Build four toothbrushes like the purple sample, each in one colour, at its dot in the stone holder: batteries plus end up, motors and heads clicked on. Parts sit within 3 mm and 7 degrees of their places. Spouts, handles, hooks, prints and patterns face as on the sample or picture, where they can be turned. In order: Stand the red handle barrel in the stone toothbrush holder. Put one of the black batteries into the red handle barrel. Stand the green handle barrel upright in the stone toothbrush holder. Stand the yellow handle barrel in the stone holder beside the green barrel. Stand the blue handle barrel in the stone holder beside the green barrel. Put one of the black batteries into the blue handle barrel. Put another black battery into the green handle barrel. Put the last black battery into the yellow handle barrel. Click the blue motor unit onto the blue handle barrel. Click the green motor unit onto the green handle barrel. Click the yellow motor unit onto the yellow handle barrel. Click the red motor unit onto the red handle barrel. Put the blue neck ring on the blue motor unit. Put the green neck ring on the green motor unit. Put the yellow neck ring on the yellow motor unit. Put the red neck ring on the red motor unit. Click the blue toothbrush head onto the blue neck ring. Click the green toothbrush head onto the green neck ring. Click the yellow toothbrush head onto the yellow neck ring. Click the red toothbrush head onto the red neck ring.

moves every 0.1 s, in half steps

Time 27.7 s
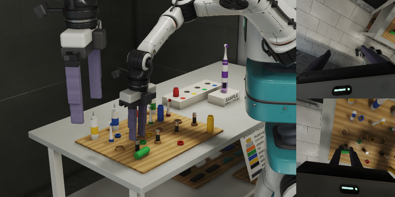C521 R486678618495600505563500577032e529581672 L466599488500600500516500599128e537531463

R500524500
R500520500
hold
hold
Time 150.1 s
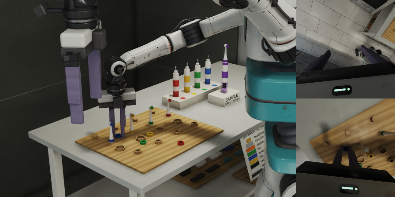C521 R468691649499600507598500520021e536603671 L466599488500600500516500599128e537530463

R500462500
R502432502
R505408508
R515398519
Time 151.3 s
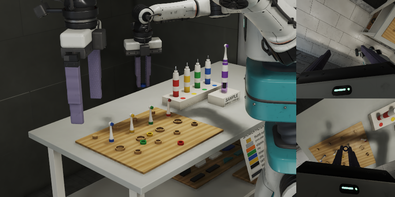C521 R493654681498600507598501522021e561586702 L466599488500600500516500599128e537530463

R569488584
R567488584500500498500
R567490586500498498500
R567490586
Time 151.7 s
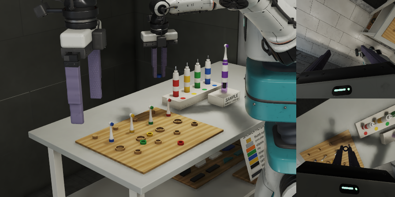C521 R508651699498600507597500523021e580581710 L466599488500600500516500599128e537530463

R567488586
R567488584
R567488584500498498500
R567488586
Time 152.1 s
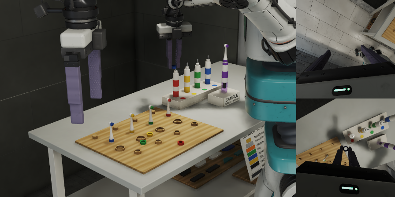C521 R522648718499600507597500524021e596575712 L466599488500600500516500599128e537530463

R567488586
R567488586502500500500
R567488584502498500500
R569488586
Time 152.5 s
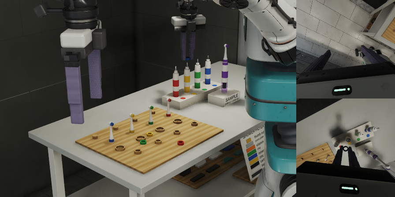C521 R537646737498600507597500525021e609569711 L466599488500600500516500599128e537530463

R567488586
R567490584
R567490584
R565494584502498500500e516500497
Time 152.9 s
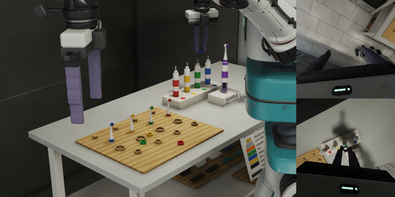C521 R552643756498600507597500525021e615566710 L466599488500600500516500599128e537530463

R561500578
R544510559
R530520536
R513528517
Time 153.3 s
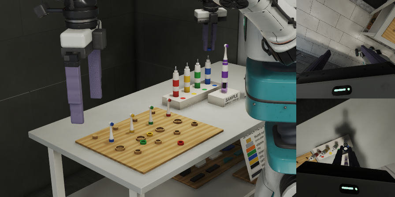C521 R561646767498600508597500526021e615567710 L466599488500600500516500599128e537530463

R504528504
R498516500500500500500
hold
R500500500
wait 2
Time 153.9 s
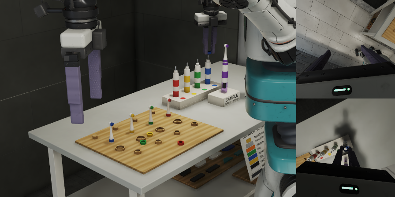C521 R561649767498600508597500526021e614567710 L466599488500600500516500599128e537530463

R498504502
R496510502
R498518502
R500524502
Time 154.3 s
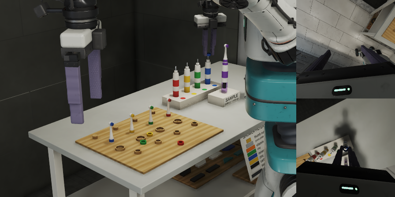C521 R561652768498600508597500526021e613568710 L466599488500600500516500599128e537530463

R500528500
R498530500
R498524500
R500516500
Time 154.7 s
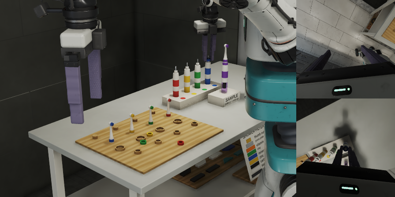C521 R560658768498600508597500526021e612569711 L466599488500600500516500599128e537530463

R500508500
hold
hold
R500500500
R500500500500500500519
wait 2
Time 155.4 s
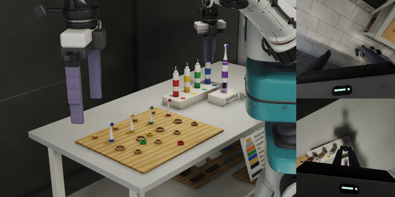C521 R560659768498600508597500526021e611569711 L466599488500600500516500599128e537530463

hold
hold
hold
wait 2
R500482500
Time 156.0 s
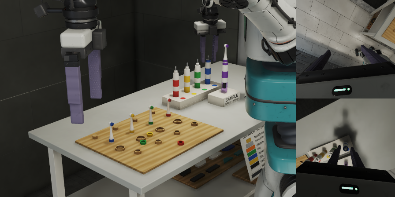C521 R560658768498600508597500526040e611569711 L466599488500600500516500599128e537530463

R498462496
R491440481
R480430463
R468448436502498500500
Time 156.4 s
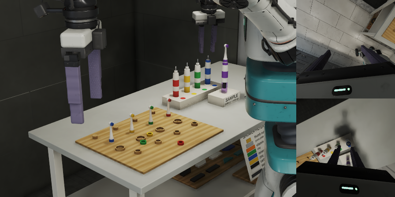C521 R557645762498600508597500526040e615566710 L466599488500600500516500599128e537530463

R455478415
R452504407
R450520407500500500500
R450526405
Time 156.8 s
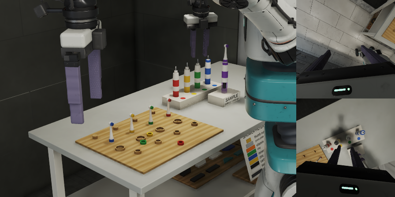C521 R547647741498599510596499526040e617564709 L466599488500600500516500599128e537530463

R452526405500498502500
R452526407
R452528407502498500500
R450528407
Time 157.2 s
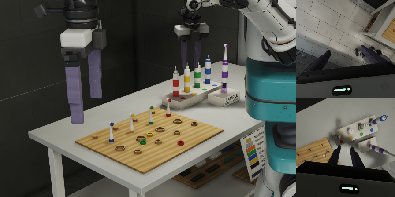C521 R536652721498599512596499528040e612567711 L466599488500600500516500599128e537530463

R450526407
R452526407500500502500
R452528407502498502500
R452526407e430538500
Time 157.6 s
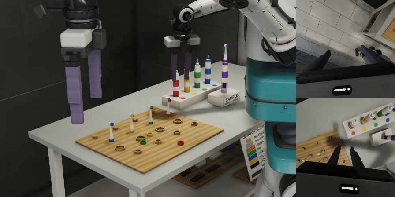C521 R525658700497599513596500529040e600575712 L466599488500600500516500599128e537530463

R452526407e424536495
R450526407502500502500e419538489
R452526407
R452526407502498502500
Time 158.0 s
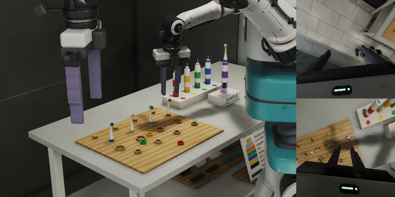C521 R514664680496599514596500529040e582584710 L466599488500600500516500599128e537530463

R452528407
R452528407
R452526407502498500500
R452526405
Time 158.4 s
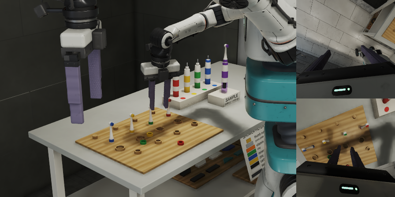C521 R503670659496599515595499530040e563593701 L466599488500600500516500599128e537530463

R452526407
R452530409
R455532413502498502500
R464534430
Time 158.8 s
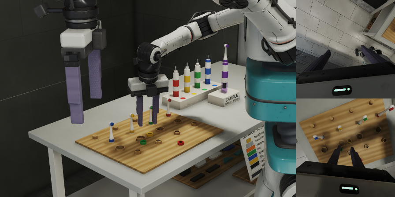C521 R493677640495598517595499531040e547601686 L466599488500600500516500599128e537530463

R475536452
R488534475
R497528492
R500516502
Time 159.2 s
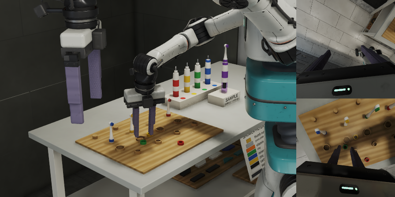C521 R491683635495598517595499531040e543605680 L466599488500600500516500599128e537530463

hold
R500500500
hold
R500500500
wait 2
R500516500
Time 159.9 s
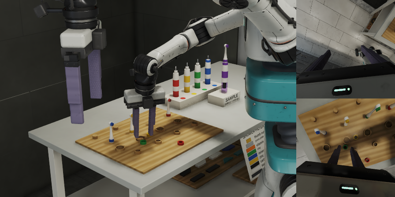C521 R491684635495599516595500531040e543605680 L466599488500600500516500599128e537530463

R498532502500502500500
R498536502
R498528500
hold
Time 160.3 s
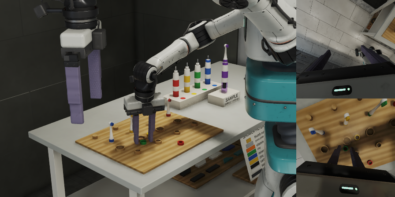C521 R491690635495598517595500530040e544607678 L466599488500600500516500599128e537530463

R500504500
hold
R500500500500500500460
R500500500
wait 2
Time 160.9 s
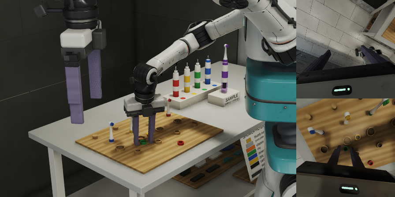C521 R491691635495598516595500530037e544608678 L466599488500600500516500599128e537530463

hold
hold
hold
hold
R500484500
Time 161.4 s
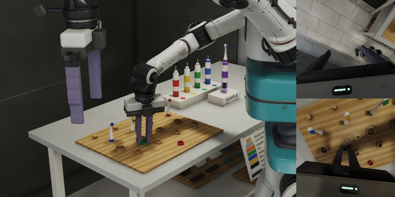C521 R491691635495598517595500530021e544608678 L466599488500600500516500599128e537530463

R502466504
R509454521
R519450541
R532452566500498500500
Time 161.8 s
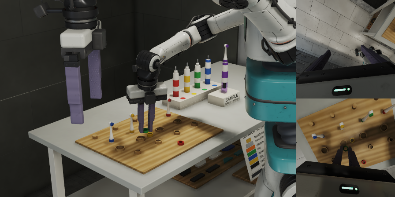C521 R494680642494599516595500530021e546603684 L466599488500600500516500599128e537530463

R541458583
R542464591
R544468593
R544470593500498498500
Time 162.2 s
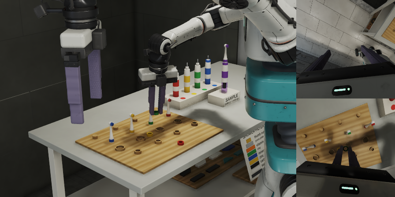C521 R503673662494599516595501531021e560595699 L466599488500600500516500599128e537530463

R544470593
R544470593
R544470593500498500500
R544470593
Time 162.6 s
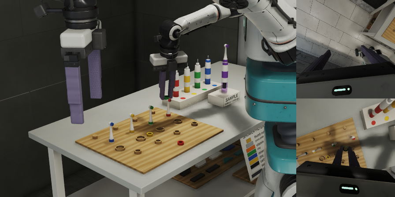C521 R513666682494599516594501533021e578586709 L466599488500600500516500599128e537530463

R544470593
R544470593502498498500
R544470593
R544470593500498500500
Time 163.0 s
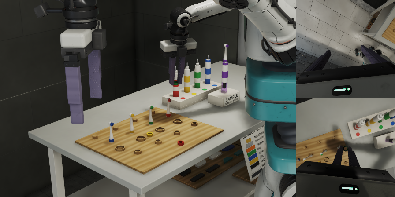C521 R523659702494599516594500534021e595577712 L466599488500600500516500599128e537530463

R544470593
R544468593
R544470593502498498500
R544470593
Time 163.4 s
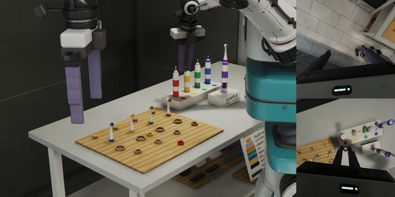C521 R533652723494599516593500535021e609569711 L466599488500600500516500599128e537530463

R544470593
R546470593e537486492
R546472593500498500500e531492492
R543476589e518494495
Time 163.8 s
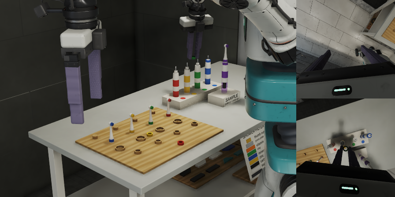C521 R543646744494599516593500536021e617566710 L466599488500600500516500599128e537530463

R539482583e510496497
R528498562
R518514539
R507524516
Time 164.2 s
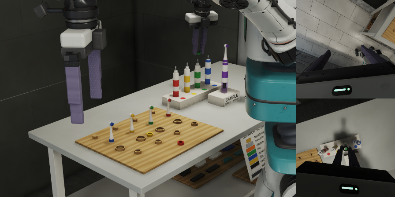C521 R548646755494599516593500536021e617566709 L466599488500600500516500599128e537530463

R502526504
R500516500
R500506500
hold
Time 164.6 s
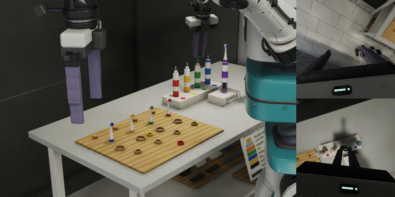C521 R548650755494598516593500536021e617566710 L466599488500600500516500599128e537530463

hold
hold
R498504498
R496512498
R498520500
